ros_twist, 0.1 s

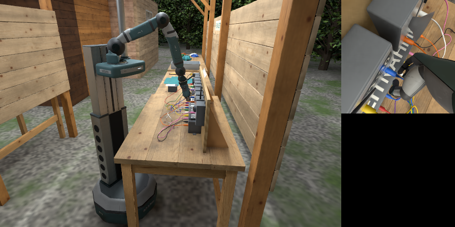R 407 393 1005, -6 71 -70, 37 -64 -68, 10, tips 18 29 107, 17 65 108, 6 44 74. Base. Camera 1138 -913 1509, -53 75 -39, 82 58 1

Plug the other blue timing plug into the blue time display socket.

twist: {linear: {x: -0.056, y: -0.067, z: 0.039}, angular: {x: 0.00, y: 0.00, z: 0.00}}
gripper: {position: 0.010}
thumb: {thumb_x: 0.000, thumb_y: -0.011, thumb_z: 0.000}
index: {index_x: 0.000, index_y: 0.000, index_z: 0.000}
middle: {middle_x: 0.000, middle_y: 0.000, middle_z: 0.000}
cmd_vel: {linear: {x: 0.000, y: 0.000}, angular: {z: 0.00}}
